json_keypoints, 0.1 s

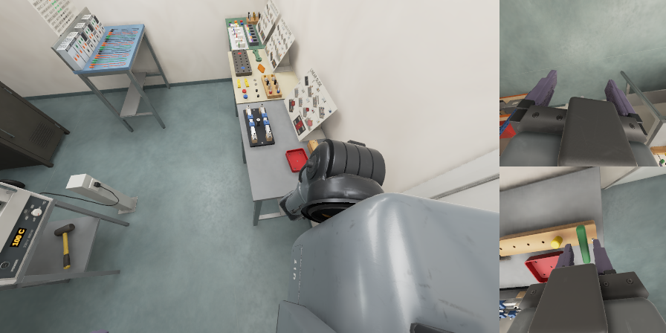R -173 -574 974, -5 -6 -100, -37 93 -4, 39. L 579 275 1051, 0 0 -100, 0 -100 0, 94. Base. Head -77 60. Camera 175 -65 1754, 11 -49 -87, -98 -22 0
{"right": {"points": [-167.2, -566.0, 1093.5, -161.9, -601.2, 975.1, -183.6, -546.3, 972.6]}, "left": {"points": [579.0, 275.3, 1171.3, 579.0, 218.3, 1051.3, 579.0, 332.3, 1051.3]}, "base": [0.0, 0.0, 0.000], "head": [-1.350, 1.050]}

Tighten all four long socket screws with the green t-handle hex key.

{"right": {"points": [-171.7, -570.5, 1074.5, -162.7, -597.5, 954.7, -182.9, -546.2, 954.3]}, "left": {"points": [579.0, 275.0, 1171.3, 579.0, 218.0, 1051.3, 579.1, 332.0, 1051.3]}, "head": [-1.349, 1.051]}
